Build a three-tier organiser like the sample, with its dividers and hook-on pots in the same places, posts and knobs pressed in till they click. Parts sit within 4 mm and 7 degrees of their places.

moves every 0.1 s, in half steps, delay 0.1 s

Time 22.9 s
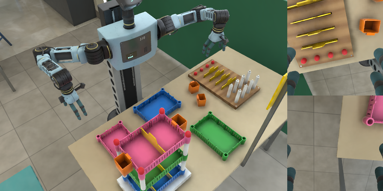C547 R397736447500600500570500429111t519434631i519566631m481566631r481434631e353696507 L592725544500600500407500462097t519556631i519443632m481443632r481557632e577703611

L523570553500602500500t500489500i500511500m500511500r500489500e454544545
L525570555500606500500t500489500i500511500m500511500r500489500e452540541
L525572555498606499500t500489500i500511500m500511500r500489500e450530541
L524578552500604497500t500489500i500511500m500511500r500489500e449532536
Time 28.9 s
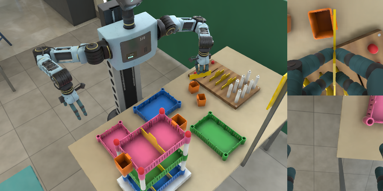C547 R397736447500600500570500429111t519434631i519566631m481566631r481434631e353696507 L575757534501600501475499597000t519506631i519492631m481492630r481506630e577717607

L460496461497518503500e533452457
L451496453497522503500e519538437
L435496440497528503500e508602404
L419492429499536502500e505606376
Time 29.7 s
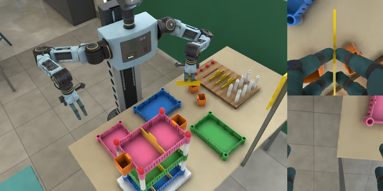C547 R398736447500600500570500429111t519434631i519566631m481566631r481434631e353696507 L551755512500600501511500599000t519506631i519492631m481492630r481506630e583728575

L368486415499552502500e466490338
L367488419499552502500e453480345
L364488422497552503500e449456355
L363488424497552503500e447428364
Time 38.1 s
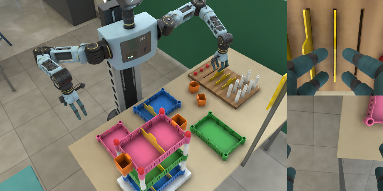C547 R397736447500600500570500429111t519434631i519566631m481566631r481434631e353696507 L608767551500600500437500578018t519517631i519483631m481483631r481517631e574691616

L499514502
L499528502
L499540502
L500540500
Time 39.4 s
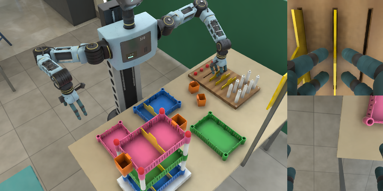C547 R397736447500600500570500429111t519434631i519566631m481566631r481434631e353696507 L607777551500600500437500578014t519515631i519485631m481485631r481515631e576692614

Lt500496500i500505500m500504500r500496500
Lt500496500m500504500r500496500
Lt500496500i500505500m500504500r500496500
Lt500496500i500505500m500504500r500496500
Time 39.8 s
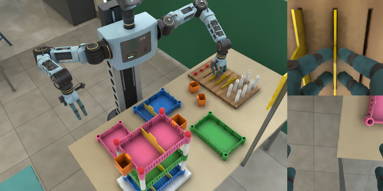C547 R398736447500600500570500429111t519434631i519566631m481566631r481434631e353696507 L607777551500600500437500578004t519510631i519490631m481489631r481511631e576692614

Lt500496500i500505500m500504500r500496500
Lt500501500i500499500m500504500r500496500
Lt500498499i500504498m500503499r500497499
Lt500493497i500511495m500509496r500491496
Lt500489495i500516492m500514492r500486492
Li500516492m500515492r500485492
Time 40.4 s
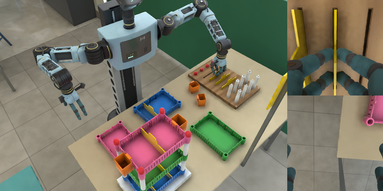C547 R397736447500600500570500429111t519434631i519566631m481566631r481434631e353696507 L607777551500600500437500578000t519508631i519492631m481492631r481508631e576692614

hold
Lm500514493
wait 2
L499474502
L496448499
L479414488500508500500
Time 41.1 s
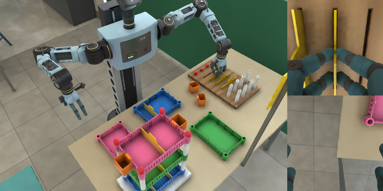C547 R398736447500600500570500429111t519434631i519566631m481566631r481434631e353696507 L607777551500600500437500578000t519507630i519493631m481493630r481507630e575692614

L454400474500520500500
L419418453500538500500
L391450437500552500500
L373478424500562503500
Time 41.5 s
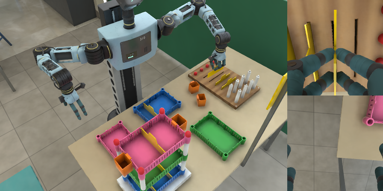C547 R397736447500600500570500429111t519434631i519566631m481566631r481434631e353696507 L601761547501600500445501584000t519507630i519493631m481493630r481507630e573690617

L366490421500564503500
L362494418500566503500
L362494418499566502500
L362494418499566502500
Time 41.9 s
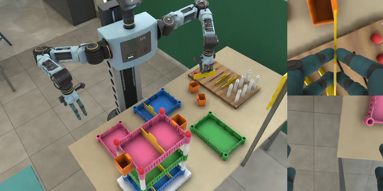C547 R397736447500600500570500429111t519434631i519566631m481566631r481434631e353696507 L579758534500600500480500598000t519507630i519493631m481493630r481507630e579693609

L361494420499566502500e551550371
L361494420499566502500
L363494421500564500500
L363494421499564502500
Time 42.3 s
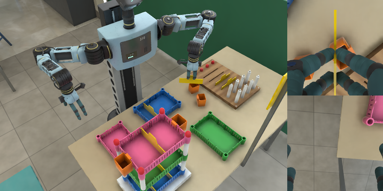C547 R397736447500600500570500429111t519434631i519566631m481566631r481434631e353696507 L555757519500600500519500598000t519507630i519493631m481493630r481507630e588702588

L363492421499564502500
L363492421500566503500e466526317
L367496425499564502500
L385510435499554502500
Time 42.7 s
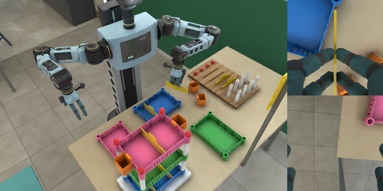C547 R397736447500600500570500429111t519434631i519566631m481566631r481434631e353696507 L532756505501600500554499584000t519507630i519493631m481493630r481507630e587710557

L409524450499542502500
L444538471499526502500
L472542487
L491532498
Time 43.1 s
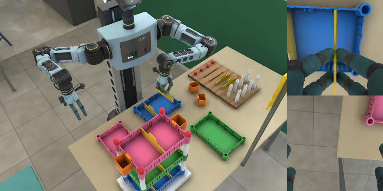C547 R397736446500600500570500429111t519434631i519566631m481566631r481434631e353696507 L515759495501600501575499566000t519507630i519493631m481493630r481507630e578713536

L499516502499502502500
hold
hold
hold
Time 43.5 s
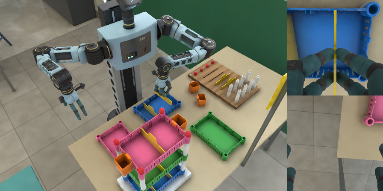C547 R397736447500600500570500429111t519434631i519566631m481566631r481434631e353696507 L514763495500600500577500564000t519507630i519493631m481493630r481507630e577714536

hold
hold
L502498504
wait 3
L502514501
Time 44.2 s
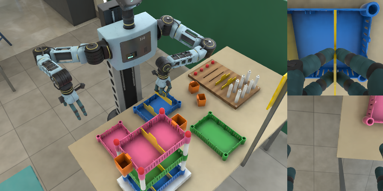C547 R397736446500600500570500429111t519434631i519566631m481566631r481434631e353696507 L514763495500600500577500564000t519507630i519493631m481493630r481507630e578714536

L502530501
L500542503
L500544503
L500544503
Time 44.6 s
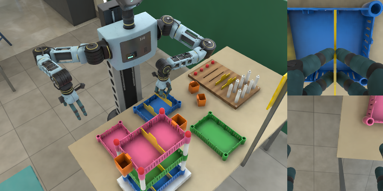C547 R397736446500600500570500429111t519434631i519566631m481566631r481434631e353696507 L514766495500600500577500564000t519507630i519493631m481493630r481507630e577716537

L500544503
L500542503
L500536503
L500522503
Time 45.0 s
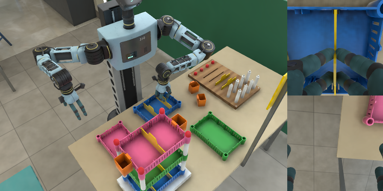C547 R397736446500600500570500429111t519434631i519566631m481566631r481434631e353696507 L514775495500600500577500564000t519507630i519493631m481493630r481507630e577719538

hold
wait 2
Lt500493497i500511495m500511495r500489495
Lt500498499i500504498m500504498r500496498
Lt500501500i500499500m500499500r500501500
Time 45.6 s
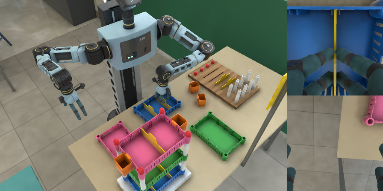C547 R397736446500600500570500429111t519434631i519566631m481566631r481434631e353696507 L514778495500600500577500564000t519508631i519492631m481492631r481508631e577721539

Lt500503500i500497500m500497500r500503500
Lt500505500i500495500m500495500r500505500
Lt500518500i500482500m500482500r500518500
Lt500516500i500484500m500484500r500516500
Lt500511500
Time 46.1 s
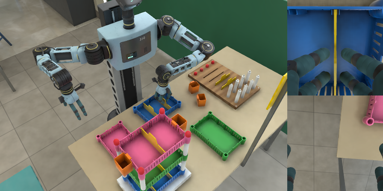C547 R397736446500600500570500429111t519434631i519566631m481566631r481434631e353696507 L514778495500600500577500564021t519519631i519482631m481482631r481518631e577721539

Lm500495500
hold
hold
L502498501
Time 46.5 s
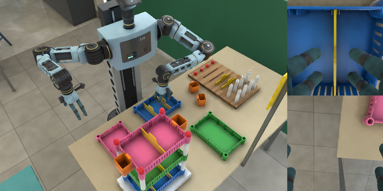C547 R397736446500600500570500429111t519434631i519566631m481566631r481434631e353696507 L514778495500600500577500564035t519526631i519474631m481474631r481526631e577721539

L502492501
L502472501
L503446503500498500500
L509408502500492500500
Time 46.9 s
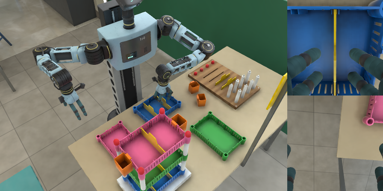C547 R397736446500600500570500429111t519434631i519566631m481566631r481434631e353696507 L514775495500600500577500564036t519526631i519474631m481474631r481526631e577720538

L520378504500480500500e517448499
L543370508498454499500e527440515
L569382511498426499500
L589414515500404500500
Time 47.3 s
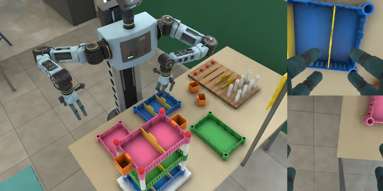C547 R397736446500600500570500429111t519434631i519566631m481566631r481434631e353696507 L518755496500600499565500576036t519526631i519474631m481474631r481526631e580712539

L601448514500392500500
L605474515501388498500
L608488515501386498500
L608494515501386498500
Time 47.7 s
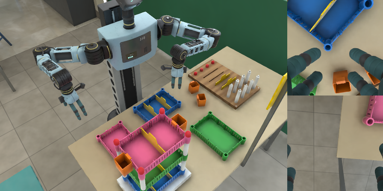C547 R397736447500600500570500429111t519434631i519566631m481566631r481434631e353696507 L535746498500600500507500600036t519526631i519474631m481474631r481526631e586707550

L606496517501386498500
L605498515501388498500e513482571
L605496515500388497500
L605496515500388497500
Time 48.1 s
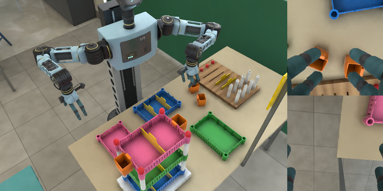C547 R397736447500600500570500429111t519434631i519566631m481566631r481434631e353696507 L554746500500600501442499581036t519526631i519474631m481474631r481526631e589705564

L605496515500386497500
L605496515501386498500
L605496515501388498500
L605496515501388498500
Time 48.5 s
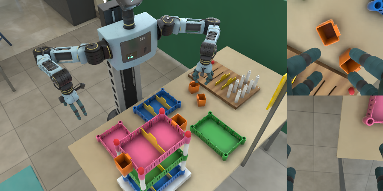C547 R397736447500600500570500429111t519434631i519566631m481566631r481434631e353696507 L570745502500600501406500534036t519526631i519474631m481474631r481526631e590703574

L605496515501388498500
L603496514501386498500
L603498514501388498500
L603498514500388497500e500490506
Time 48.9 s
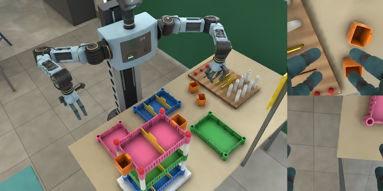C547 R397736447500600500570500429111t519434631i519566631m481566631r481434631e353696507 L591744504498600502409499459036t519526631i519474631m481474631r481526631e590702578

L601500514500392497500
L589510512500404497500
L570526510501422498500
L545538506501452498500
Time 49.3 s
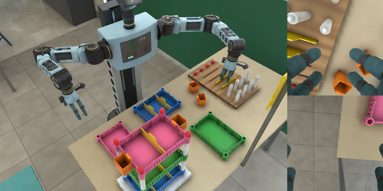C547 R397736447500600500570500429111t519434631i519566631m481566631r481434631e353696507 L606745506497600501445500416036t519526631i519474631m481474631r481526631e590701579

L520542504
L504530501498494499500
L499516502
hold
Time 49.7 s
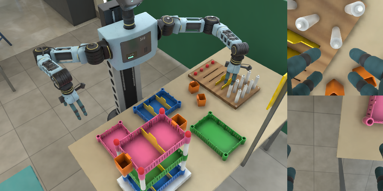C547 R398736447500600500570500429111t519434631i519566631m481566631r481434631e353696507 L612751507497600502464500407036t519526631i519474631m481474631r481526631e590703579

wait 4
L497498500
hold
hold
hold
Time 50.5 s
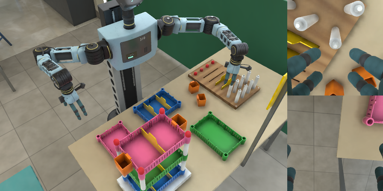C547 R398736447500600500570500429111t519434631i519566631m481566631r481434631e353696507 L612752507497600501464500407036t519526631i519474631m481474631r481526631e590703579

L499522502
L499548504
L499576504
L499590504
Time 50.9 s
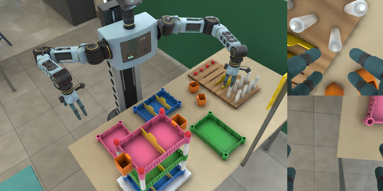C547 R397736447500600500570500429111t519434631i519566631m481566631r481434631e353696507 L612755507497600501464500407036t519526631i519474631m481474631r481526631e589704579

L499594502
L499590502
L499572502
L500552503
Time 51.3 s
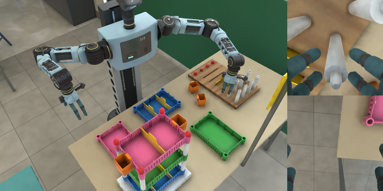C547 R398736447500600500570500429111t519434631i519566631m481566631r481434631e353696507 L611773507497600501464500407036t519526631i519474631m481474631r481526631e589708578

L500528503
L499512502
hold
hold
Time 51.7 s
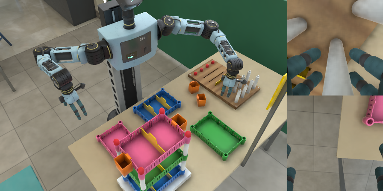C547 R398736447500600500570500429111t519434631i519566631m481566631r481434631e353696507 L612778507497600501464500407036t519526631i519474631m481474631r481526631e589710578

hold
Lt500489500i500512500m500512500r500489500
hold
Lt500489500i500511500m500511500r500489500
Lt500497499i500505499m500505499r500495499
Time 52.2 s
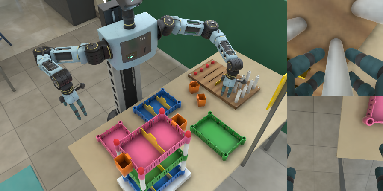C547 R398736447500600500570500429111t519434631i519566631m481566631r481434631e353696507 L612778507497600501464500407020t519518631i519481631m481482631r481519631e589710578

Lt500494497i500510496m500509496r500491496
Lt500491496i500516493m500513494r500487494
hold
Lt500490497i500516494m500508497r500492497
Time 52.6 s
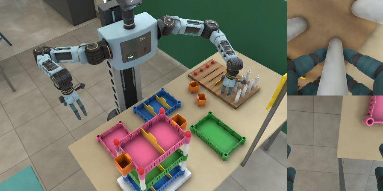C547 R398736447500600500570500429111t519434631i519566631m481566631r481434631e353696507 L612778507497600501464500407014t519515630i519485631m481492628r481509628e589710578

hold
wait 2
L499472502
L494444500500502500500
L471410497500510500500
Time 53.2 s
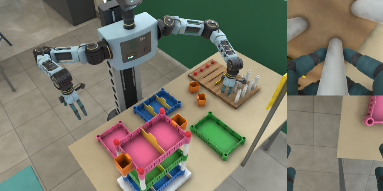C547 R398736447500600500570500429111t519434631i519566631m481566631r481434631e353696507 L612776507497600501464500407014t519515631i519485631m481494628r481507627e589710578

L443396494500522500500e504468511
L399416486500538500500e502474510
L366448482500550500500
L345476479502558501500
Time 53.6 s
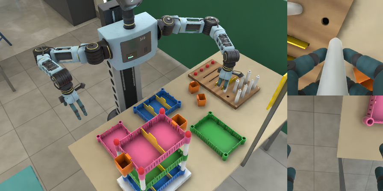C547 R397736447500600500570500429111t519434631i519566631m481566631r481434631e353696507 L600760505498600501451500413014t519515631i519485631m481494628r481507627e589705580

L338486478502560501500
L336490477502560501500
L335490476502562501500
L333490477500562503500e496518421
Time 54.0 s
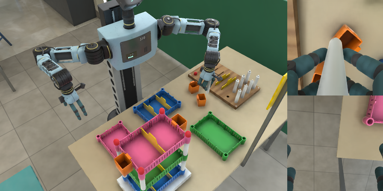C547 R397736447500600500570500429111t519434631i519566631m481566631r481434631e353696507 L573758501500600502424501435014t519515631i519485631m481494628r481507627e589706576

L335490479500562503500e492516410
L335490479500562503500e484516395
L335490479500562503500
L335490479502562501500
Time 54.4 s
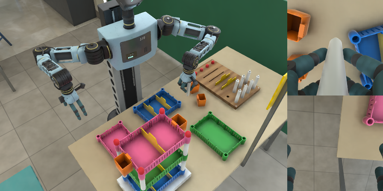C547 R397736447500600500570500429111t519434631i519566631m481566631r481434631e353696507 L545756497500600503405501467014t519515631i519485631m481494628r481507627e588709561

L336490477499562502500
L335488479499562502500e429506364
L335488479499562502500e419478366
L335488479500560503500e402472371
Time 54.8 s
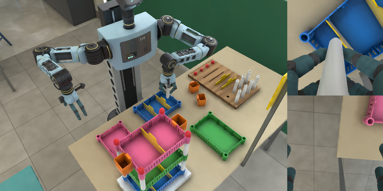C547 R397736446500600500570500429111t519434631i519566631m481566631r481434631e353696507 L517754493501600503400501504014t519515631i519485631m481494628r481507627e579712538

L335490479499560502500e388476382
L336492480500560503500e378486397
L344500481499560502500
L371526485499548502500
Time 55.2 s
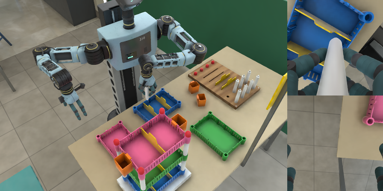C547 R397736446500600500570500429111t519434631i519566631m481566631r481434631e353696507 L489753489502600503408501539014t519515631i519485631m481494628r481507627e561708516

L406554491499536502500
L447566495497520503500
L476560498
L492538501
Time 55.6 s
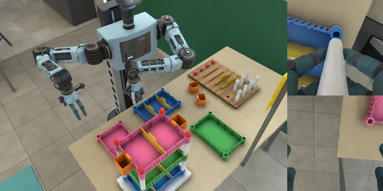C547 R397736446500600500570500429111t519434631i519566631m481566631r481434631e353696507 L474760487503600503417501556014t519515631i519485631m481494628r481507627e545710508

hold
hold
hold
hold
hold
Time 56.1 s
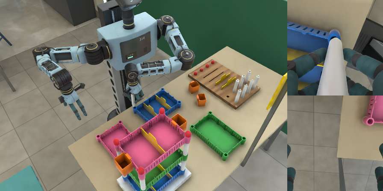C547 R397736446500600500570500429111t519434631i519566631m481566631r481434631e353696507 L473765486502600502418501557014t519515631i519485631m481494628r481507627e544712509

hold
L503498503
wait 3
L500510506501500498500
L502520507500500497500
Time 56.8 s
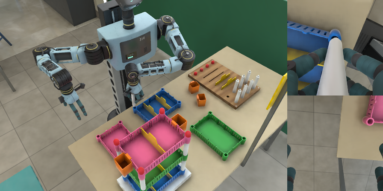C547 R397736446500600500570500429111t519434631i519566631m481566631r481434631e353696507 L473764486502600502418501557014t519515631i519485631m481494628r481507627e545712509

L502526507
L502528504500500497500
L500528503
L500528503
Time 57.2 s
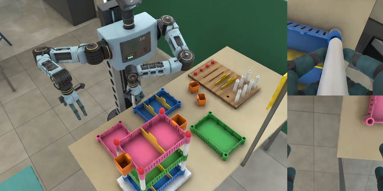C547 R397736446500600500570500429111t519434631i519566631m481566631r481434631e353696507 L473768487504600502418502557014t519515631i519485631m481494628r481507627e544714509

L500526503
L500524503
hold
hold
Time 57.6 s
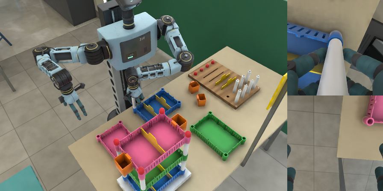C547 R397736447500600500570500429111t519434631i519566631m481566631r481434631e353696507 L473772487504600502418502557014t519515630i519485631m481494628r481507627e544715509

L502514501
hold
hold
L500506503t500493497i500512495m500504498r500496498
